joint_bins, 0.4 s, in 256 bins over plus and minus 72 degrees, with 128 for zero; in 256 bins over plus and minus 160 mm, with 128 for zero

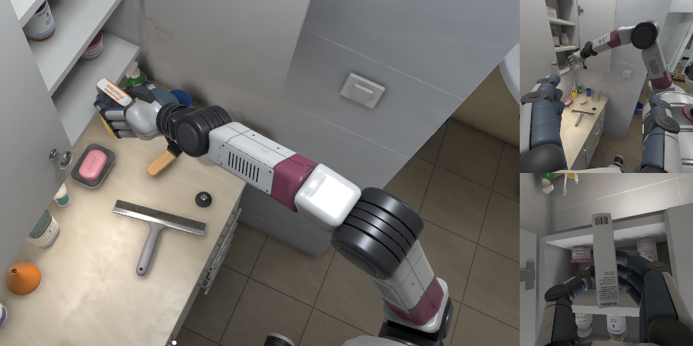R joints 153 -4 -15 88 37 -10 -118, 720 -343 524, 83 -17 -53, 20 98 0, 22, tips 0 -20 144, 23 19 146, 0 19 147, -23 19 146. L joints 159 89 75 140 -30 -36 79, 277 139 650, 32 -95 -7, -95 -32 0, 126, tips 0 76 145, 23 -74 147, 0 -74 147, -23 -74 147. Torso joints 331. Camera 377 73 1423, 5 -41 -91, -91 -40 13

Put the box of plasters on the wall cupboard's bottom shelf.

123 128 126 121 128 125 130 14 128 128 128 128 128 128 128 128 128 128 128 128 128 128 128 128 128 128 128 255 128 128 128 128 128 128 128 128 128 128 128 128 128
